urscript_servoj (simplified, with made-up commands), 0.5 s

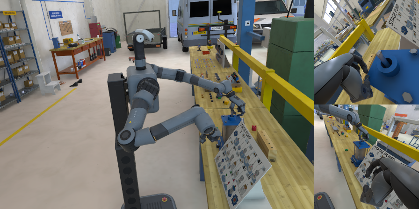R joints -36 48 41 131 100 -81 -12, 330 -381 284, -17 38 -91, 91 42 1, 11, tips 17 28 107, 26 65 108, 6 44 75, -13 40 67. L joints 67 32 -69 78 69 -44 7, 675 -37 225, 4 -4 -100, -62 78 -6, 10, tips 17 -28 107, 26 -64 109, 6 -44 74, -13 -40 66. Torso joints 803. Base. Camera -33 -1383 933, 11 92 -38, 99 -15 -7
right: servoj([-0.6265, 0.8417, 0.7090, 2.2867, 1.7384, -1.4173, -0.2151])
right: rq_move(227)
right: set_thumb([0.017, 0.028, 0.107])
right: set_index([0.026, 0.065, 0.108])
right: set_middle([0.006, 0.044, 0.075])
right: set_ring([-0.013, 0.040, 0.067])
left: servoj([1.1630, 0.5641, -1.2085, 1.3567, 1.2067, -0.7643, 0.1266])
left: rq_move(230)
left: set_thumb([0.017, -0.028, 0.107])
left: set_index([0.026, -0.064, 0.109])
left: set_middle([0.006, -0.044, 0.074])
left: set_ring([-0.013, -0.040, 0.066])
set_torso([0.803])
set_base([0.000, 0.000, 0.0000])

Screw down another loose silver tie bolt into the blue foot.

right: servoj([-0.6261, 0.8423, 0.7072, 2.2882, 1.7362, -1.4157, -0.2129])
right: rq_move(226)
right: set_thumb([0.018, 0.027, 0.107])
right: set_index([0.025, 0.065, 0.108])
right: set_middle([0.006, 0.044, 0.074])
left: servoj([1.0586, 0.4823, -1.1823, 1.4350, 0.5613, -1.0374, 1.0186])
left: rq_move(252)
left: set_thumb([0.017, -0.032, 0.107])
left: set_index([0.024, -0.055, 0.109])
left: set_middle([0.006, -0.044, 0.075])
left: set_ring([-0.013, -0.040, 0.067])
set_base([0.000, 0.000, -0.0002])
